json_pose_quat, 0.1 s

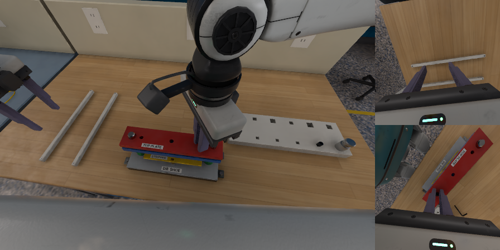R 300 -24 136, 0 0 -100, 91 41 0, 12. L 400 461 88, 0 0 -100, 99 -10 0, 73. Camera 141 2 449, 56 2 -83, 4 -100 0
{"right": {"position": [0.300, -0.024, 0.136], "rotation": [0.001, -0.543, -0.840, 0.000], "gripper": 0.012}, "left": {"position": [0.400, 0.461, 0.088], "rotation": [0.001, 0.743, 0.669, 0.000], "gripper": 0.073}}

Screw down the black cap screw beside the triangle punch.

{"right": {"position": [0.304, -0.024, 0.136], "rotation": [0.001, -0.730, -0.683, 0.000], "gripper": 0.009}}
